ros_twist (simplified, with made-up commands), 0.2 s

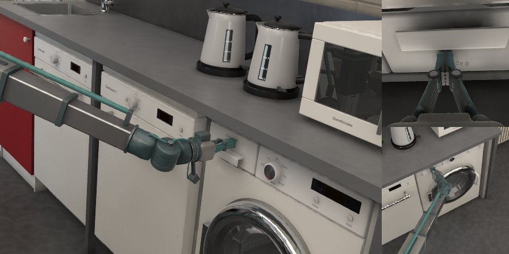R 780 -553 796, 100 -1 0, 1 100 0, 0. Camera -267 -1660 1370, 59 73 -33, 80 -60 10

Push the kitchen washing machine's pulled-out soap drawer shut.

twist: {linear: {x: -0.061, y: 0.004, z: 0.000}, angular: {x: 0.00, y: 0.00, z: 0.00}}
gripper: {position: 0.000}
